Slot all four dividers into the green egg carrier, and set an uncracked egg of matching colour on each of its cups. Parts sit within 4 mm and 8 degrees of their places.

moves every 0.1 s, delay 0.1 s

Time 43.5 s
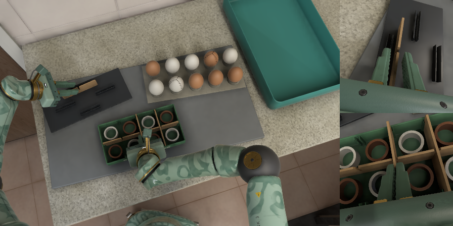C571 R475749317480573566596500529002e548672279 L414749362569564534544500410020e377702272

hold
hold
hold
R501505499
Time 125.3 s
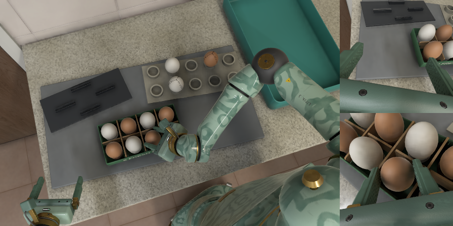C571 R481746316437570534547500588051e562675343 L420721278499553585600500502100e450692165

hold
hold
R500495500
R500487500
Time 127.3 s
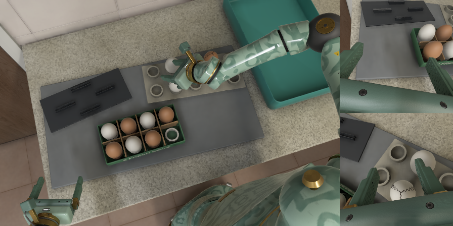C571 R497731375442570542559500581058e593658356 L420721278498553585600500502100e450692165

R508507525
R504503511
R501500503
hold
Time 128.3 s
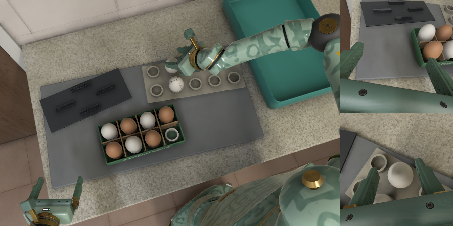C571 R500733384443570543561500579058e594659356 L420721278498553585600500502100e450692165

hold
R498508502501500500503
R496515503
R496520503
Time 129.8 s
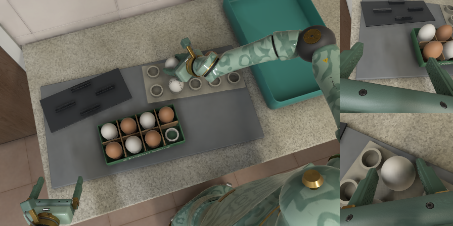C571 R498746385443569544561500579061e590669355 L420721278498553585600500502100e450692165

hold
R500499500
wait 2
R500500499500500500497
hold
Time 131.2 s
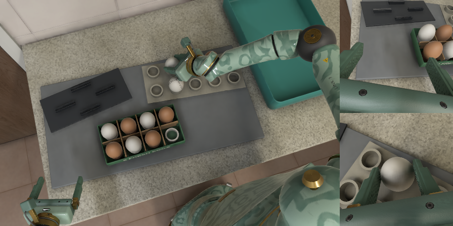C571 R498746385443569544561500579051e590669355 L420721278498553585600500502100e450692165

R500473498
R500463494500499500500
R500461483500497500500
R500467467500496500500e506473500
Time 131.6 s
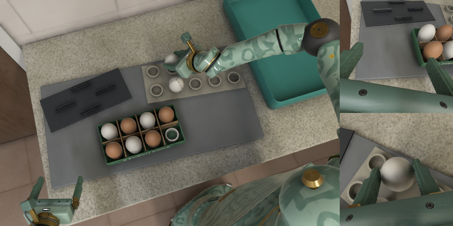C571 R498736384443569544561500580051e592662356 L420721278499553585600500502100e450692165

R499474453500497500500e503480500
R499481447500497500500
R499488445500497500500
R498490444500496500500
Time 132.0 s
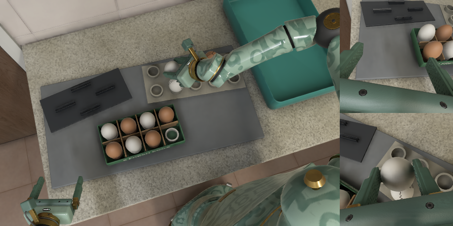C571 R498725367441569541557500582051e593653356 L420721278499553585600500502100e450692165

R498493443499496500500
R499496442499496500500
R499500443500497500500
R499503444500497500500
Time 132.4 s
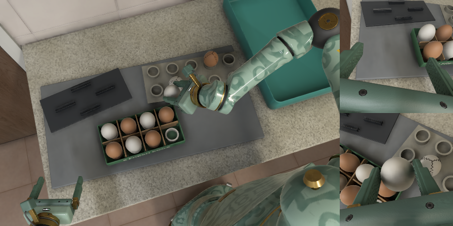C571 R498722341439570537552500585051e585653354 L420721278498553585600500502100e450692165

R499508450500497500500
R499513462500496500500
R500512476
R501506490
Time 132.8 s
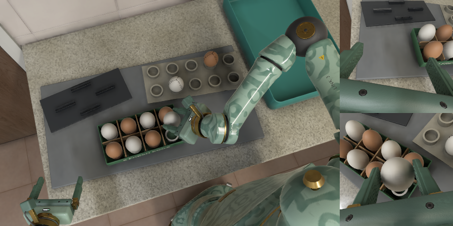C571 R497726324437570535548500587051e577657352 L420721278498553585600500502100e450692165

hold
hold
hold
R499510500
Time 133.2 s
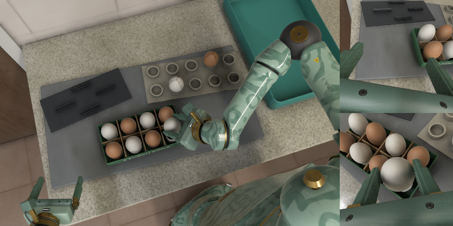C571 R497727321437570534548500588051e575659351 L420721278498553585600500502100e450692165

R499522500
R500528500
R501527500
R501527499
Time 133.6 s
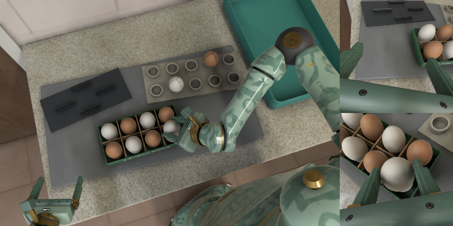C571 R497736321437570534548500588051e575664351 L420721278498553585600500502100e450692165

R501526499
R501519499
R501511500e498505499
R500505500
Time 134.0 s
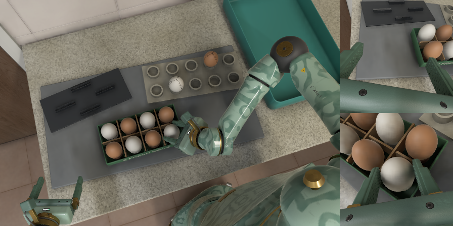C571 R497745321437570535548500588051e574672350 L420721278498553585600500502100e450692165

hold
hold
hold
R499500500500499500507
hold
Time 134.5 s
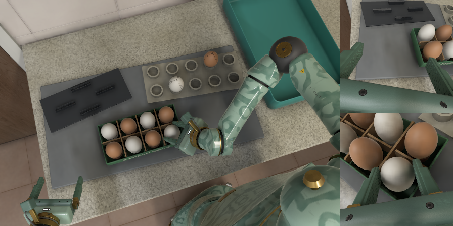C571 R497746321437570535548499588051e573672349 L420721278498553585600500502100e450692165

hold
hold
R501493500
R501481500
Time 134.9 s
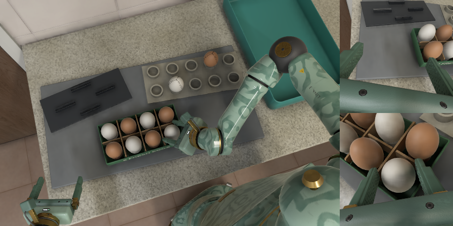C571 R497746321437570534547499588058e573672349 L420721278498553585600500502100e450692165

R500469500
R500461500
R500467500
R500482500
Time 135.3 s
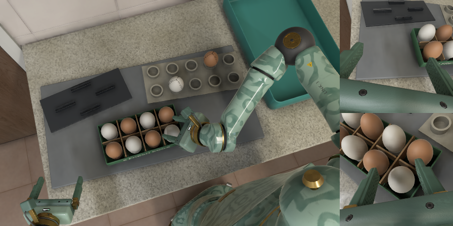C571 R497732321437570534547500588058e575662351 L420721278499553585600500502100e450692165

R500495500
hold
hold
R507486505500500501540
R514471512501500503540
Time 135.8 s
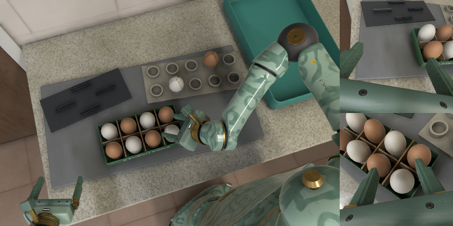C571 R497731321437570534547500588058e575661351 L420721278499553585600500502100e450692165

R522463519501501503521
R527463523501501503500
R527467522502500503500
R523475519502500503500
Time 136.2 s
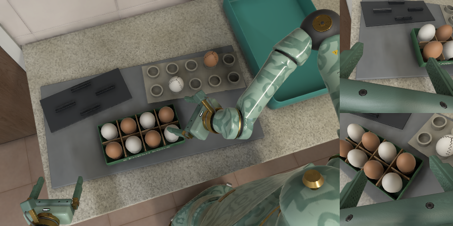C571 R505717328434567535547500588100e588651355 L420721278499553585600500502100e450692165

R513487511
R504495504
hold
hold
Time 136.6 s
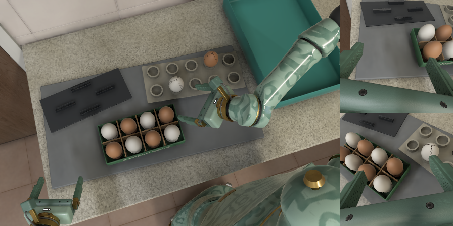C571 R511711333432564536547500588100e600647356 L420721278498553585600500502100e450692165

hold
hold
hold
hold
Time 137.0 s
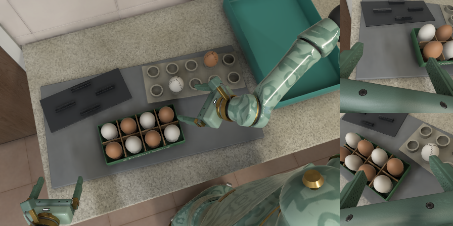C571 R511710333433564536547500588100e599647356 L420721278498553585600500502100e450692165

hold
hold
hold
hold
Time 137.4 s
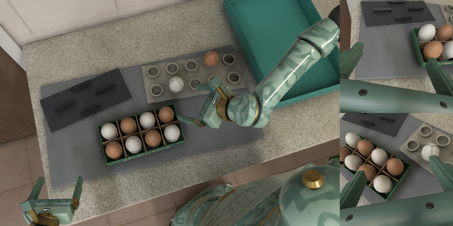C571 R511711333433564536547500588100e599647356 L420721278499553585600500502100e450692165

hold
hold
hold
hold
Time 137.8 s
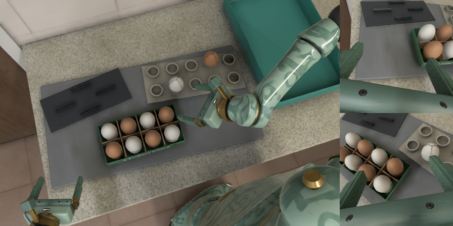C571 R511711333433564536547500588100e599647356 L420721278498553585600500502100e450692165

done
